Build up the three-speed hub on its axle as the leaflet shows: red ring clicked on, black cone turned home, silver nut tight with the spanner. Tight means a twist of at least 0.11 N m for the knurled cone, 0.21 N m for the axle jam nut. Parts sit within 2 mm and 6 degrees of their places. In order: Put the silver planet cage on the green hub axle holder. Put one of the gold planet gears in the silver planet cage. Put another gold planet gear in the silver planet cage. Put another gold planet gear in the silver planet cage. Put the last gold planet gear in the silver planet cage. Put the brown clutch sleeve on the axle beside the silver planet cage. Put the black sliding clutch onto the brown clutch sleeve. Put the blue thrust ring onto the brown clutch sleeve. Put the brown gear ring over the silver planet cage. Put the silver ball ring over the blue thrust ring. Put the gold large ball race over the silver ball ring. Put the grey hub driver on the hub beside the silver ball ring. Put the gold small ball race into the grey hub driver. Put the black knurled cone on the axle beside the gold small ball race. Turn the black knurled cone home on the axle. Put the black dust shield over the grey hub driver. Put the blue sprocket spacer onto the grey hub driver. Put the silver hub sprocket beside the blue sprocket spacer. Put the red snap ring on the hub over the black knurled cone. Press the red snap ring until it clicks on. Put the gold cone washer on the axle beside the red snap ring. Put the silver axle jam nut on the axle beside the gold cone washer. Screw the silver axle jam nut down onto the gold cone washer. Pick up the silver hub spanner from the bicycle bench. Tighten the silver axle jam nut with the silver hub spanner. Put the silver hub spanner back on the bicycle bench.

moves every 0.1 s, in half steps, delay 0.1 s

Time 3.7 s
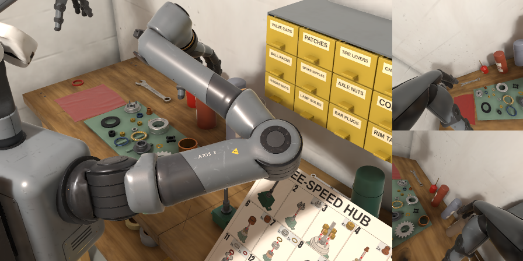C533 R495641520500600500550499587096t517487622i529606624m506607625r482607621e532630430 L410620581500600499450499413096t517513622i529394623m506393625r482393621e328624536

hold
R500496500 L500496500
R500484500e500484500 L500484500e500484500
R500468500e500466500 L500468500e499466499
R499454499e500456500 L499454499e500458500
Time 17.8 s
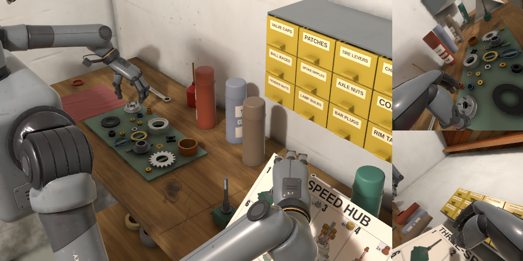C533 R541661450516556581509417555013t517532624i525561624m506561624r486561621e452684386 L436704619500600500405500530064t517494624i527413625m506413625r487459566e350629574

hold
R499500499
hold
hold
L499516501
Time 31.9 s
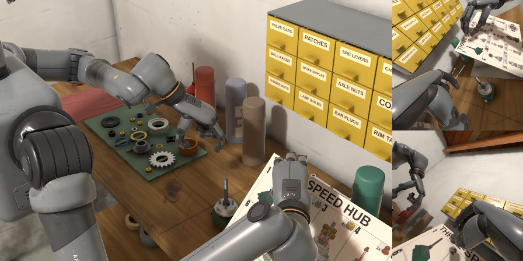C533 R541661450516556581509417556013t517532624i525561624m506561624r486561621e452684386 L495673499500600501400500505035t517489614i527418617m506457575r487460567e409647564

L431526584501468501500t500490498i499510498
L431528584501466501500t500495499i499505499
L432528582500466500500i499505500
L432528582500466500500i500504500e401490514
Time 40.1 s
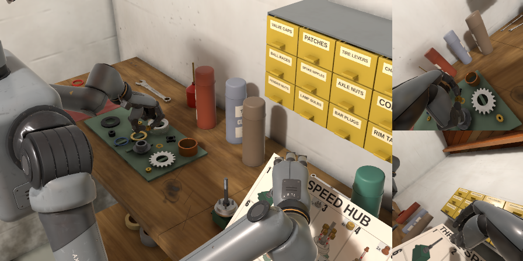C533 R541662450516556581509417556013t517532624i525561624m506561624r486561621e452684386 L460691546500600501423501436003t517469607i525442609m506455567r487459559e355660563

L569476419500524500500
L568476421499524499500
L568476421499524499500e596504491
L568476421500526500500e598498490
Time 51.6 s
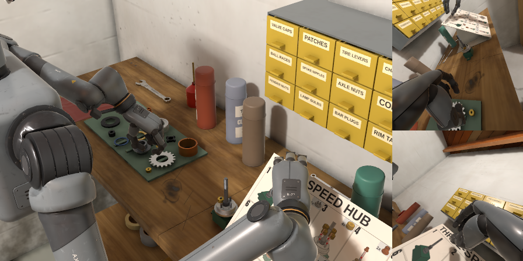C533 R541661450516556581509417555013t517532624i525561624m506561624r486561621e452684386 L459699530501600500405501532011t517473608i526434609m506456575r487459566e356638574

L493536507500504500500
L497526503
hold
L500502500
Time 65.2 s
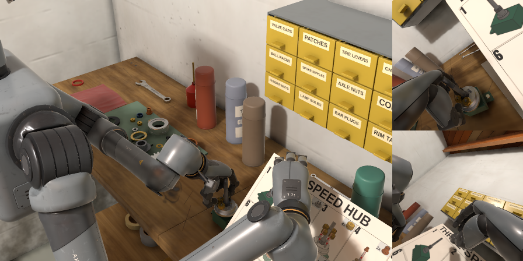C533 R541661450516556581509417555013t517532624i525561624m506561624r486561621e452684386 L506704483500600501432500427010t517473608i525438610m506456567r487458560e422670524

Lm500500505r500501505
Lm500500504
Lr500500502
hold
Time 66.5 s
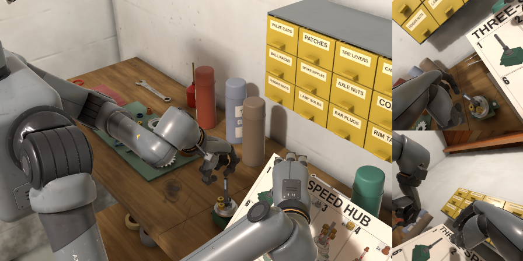C533 R541661450516556581509417555013t517532624i525561624m506561624r486561621e452684386 L507684483500600501432501427008t517471608i525436609m506456575r487460567e429662528

L492438511500498500500t500502500i500498500e523442537
L479458533500490500500e511438557
L466478557499482501500e497430576
L454494578499476501500e479432586
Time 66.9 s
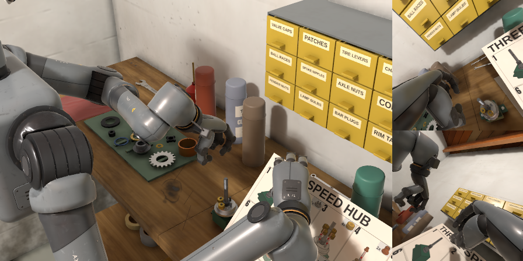C533 R541662450516556581509417555013t517532624i525561624m506561624r486561621e452684386 L503673487501600501435501424012t517473608i526434609m506456575r487460567e434649537

L447502591500472500500e463440585
L445512595500470500500e452448579
L444518593499472501500e446444574
L444522593500472503500e445438567
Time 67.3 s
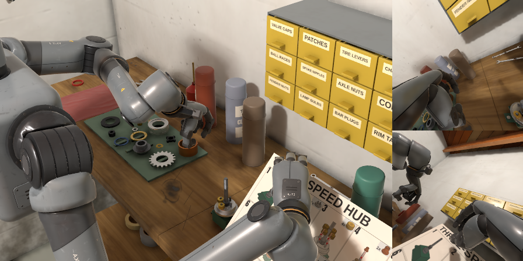C533 R541661450516556581509417555013t517532624i525561624m506561624r486561621e452684386 L492674507501600501452501412012t517473608i526434609m506456575r487460567e427636555

L445526592500470503500e442438558
L445528592499470501500e439436550
L447526593500472500500e438430543
L445526592500472500500e439448536
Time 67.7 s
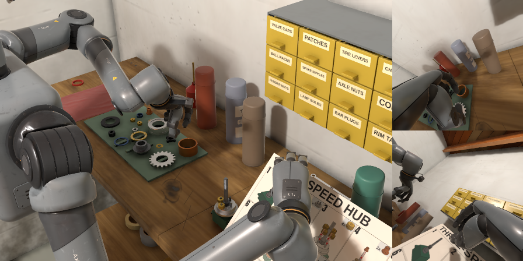C533 R541661450516556581509417555013t517532624i525561624m506561624r486561621e452684386 L481680528501600500473501404012t517473608i526434609m506456575r487460567e414622569

L445524592500470503500e435478528
L445524592500470503500e432494526
L445528592500472500500e428498524
L445528592500472500500e431498516
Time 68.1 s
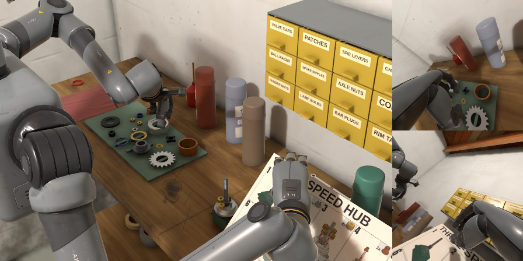C533 R541661450516556581509417555013t517532624i525561624m506561624r486561621e452684386 L469686548500600500494500400012t517473608i526434609m506456575r487460567e400615576

L445526592501472501500
L445524592501472501500
L447524591500472500500
L447526591500472500500
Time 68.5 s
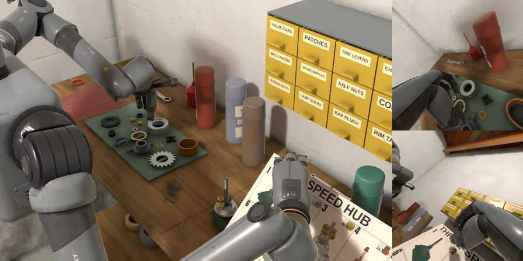C533 R541661450516556581509417555013t517532624i525561624m506561624r486561621e452684386 L457692569500600500516500401012t517473608i526434609m506456575r487460567e385615579

L448526589500472500500
L452526582500474500500
L456526572501476501500
L470530550501484501500
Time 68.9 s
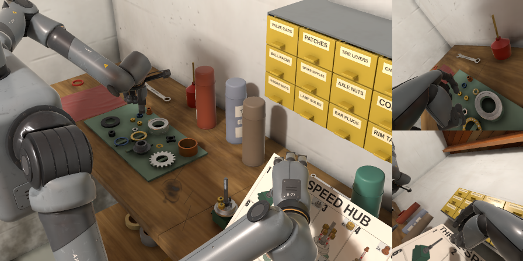C533 R541661450516556581509417556013t517532624i525561624m506561624r486561621e452684386 L447698588500600500536500407012t517473608i526434609m506456575r487460567e374615580

L482532530501492499500
L492534514501496499500
L497532506
L499520501
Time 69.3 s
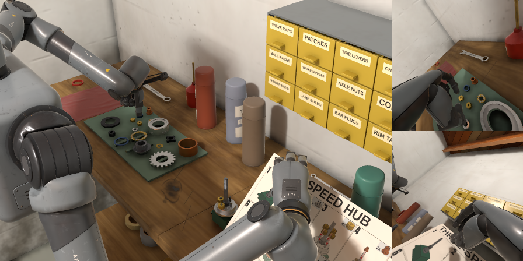C533 R541661450516556581509417556013t517532624i525561624m506561624r486561621e452684386 L443705594500600500542500409012t517473608i526434609m506456575r487460567e372618580

hold
hold
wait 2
L504518499
L506536497
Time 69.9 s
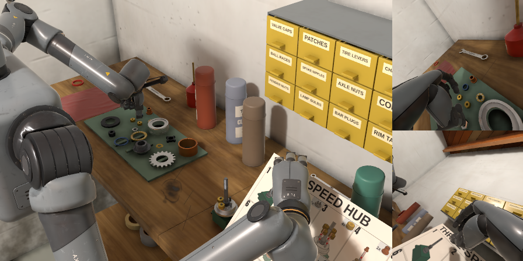C533 R541661450516556581509417556013t517532624i525561624m506561624r486561621e452684386 L443706594500600501542501409012t517473608i526434609m506456575r487460567e372619580

L503544497e517518500
L500540500
L500528500
L499520499
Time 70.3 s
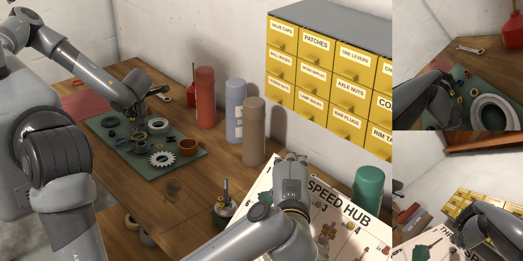C533 R541662450516556581509417556013t517532624i525561624m506561624r486561621e452684386 L444715594500600500542501409012t517473608i526434609m506456575r487460567e375623579

hold
hold
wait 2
L500498500
hold
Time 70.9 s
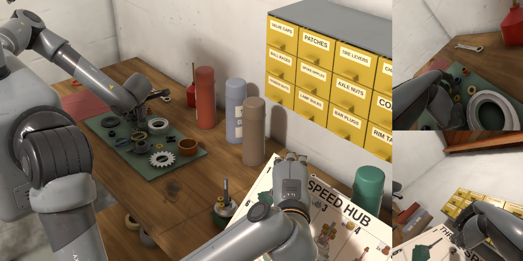C533 R541661450516556581509417556013t517532624i525561624m506561624r486561621e452684386 L444717594500600501542501409012t517473607i526434609m506456575r487460567e376624579

L503498500
L503500500
hold
L499502499
Lt500497500i500503500
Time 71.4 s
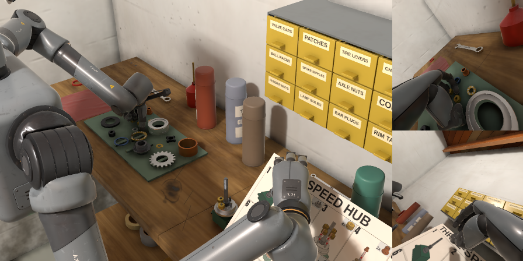C533 R541661450516556581509417556013t517532624i525561624m506561624r486561621e452684386 L444717594500600501542501409012t517473607i526434609m506456575r487460567e376624579

Lt500495500i500505500
hold
Li500505500
Li500505500
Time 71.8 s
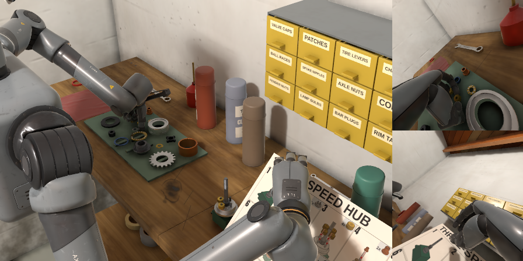C533 R541661450516556581509417556013t517532624i525561624m506561624r486561621e452684386 L444717593500600501542501409005t517469607i525439609m506456575r487460567e376624579

Lt500499500i500505500
Lt500501500i500499500
Lt500500499i500501499m500500499r500500499
Lt500499499i500502499m500500497r500500497
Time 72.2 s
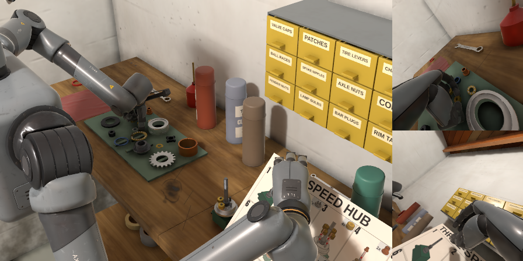C533 R541661450516556581509417556013t517532624i525561624m506561624r486561621e452684386 L444717593500600501542501409004t517469607i525441609m506456575r487460567e376624579

Lt500498499i499504498
Lm500500497r500500497
Lt501497499i500503499m500500497r500500497
Lm500500497r500500497
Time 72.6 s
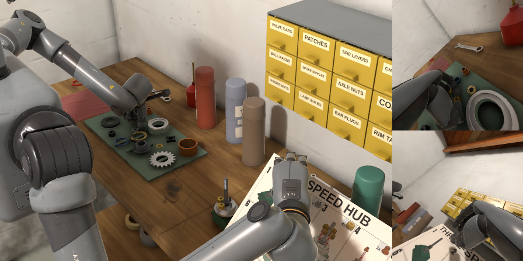C533 R541661450516556581509417556013t517532624i525561624m506561624r486561621e452684386 L444717593500600501542501409003t517469607i525443608m506456571r487460563e376624579

L500498500m500500497
L500490500i500503499m500500497r500499498
L500480500
L500470500
